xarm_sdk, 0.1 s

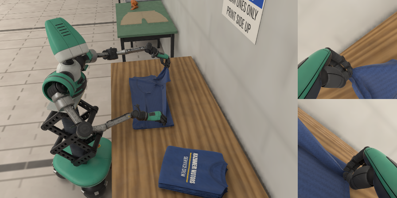R 692 -129 826, 52 13 -85, 83 19 53, 0, tips 14 46 122, 16 59 126, 3 55 125, -13 50 122, -28 52 109. L 690 388 966, 17 4 -98, -96 -22 -18, 0, tips 20 -53 120, 22 -61 127, 5 -46 121, -12 -49 122, -28 -51 109. Base. Camera 767 -1465 2019, -10 80 -60, 99 10 -3
right.set_servo_cartesian([692.2, -129.4, 825.9, 147.9, -0.5, 103.1])
right.set_gripper_position(0)
right.move_thumb(13.9, 45.5, 121.6)
right.move_index(16.4, 59.1, 125.7)
right.move_middle(3.2, 55.4, 124.9)
right.move_ring(-12.6, 50.1, 122.0)
right.move_little(-27.8, 52.4, 109.2)
left.set_servo_cartesian([690.3, 387.6, 966.2, -169.7, -0.1, -77.2])
left.set_gripper_position(0)
left.move_thumb(20.4, -52.7, 119.6)
left.move_index(22.3, -61.4, 127.0)
left.move_middle(4.9, -46.3, 121.3)
left.move_ring(-12.4, -49.5, 121.6)
left.move_little(-27.7, -51.2, 109.4)
base.move(0.0, 0.0, 0.0)

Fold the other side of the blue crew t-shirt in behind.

right.set_servo_cartesian([691.7, -129.4, 826.4, 147.9, -0.5, 103.0])
right.move_thumb(19.3, 73.1, 106.3)
right.move_index(20.0, 35.9, 115.6)
right.move_middle(4.6, 46.4, 120.7)
right.move_ring(-12.6, 50.0, 122.0)
right.move_little(-27.7, 52.4, 109.2)
left.set_servo_cartesian([665.9, 382.3, 962.8, -168.6, -0.1, -77.3])
left.move_thumb(19.6, -73.9, 105.8)
left.move_index(19.3, -35.1, 115.5)
left.move_middle(5.0, -44.3, 120.3)
left.move_little(-27.6, -51.2, 109.4)
base.move(0.1, 0.0, 0.0)
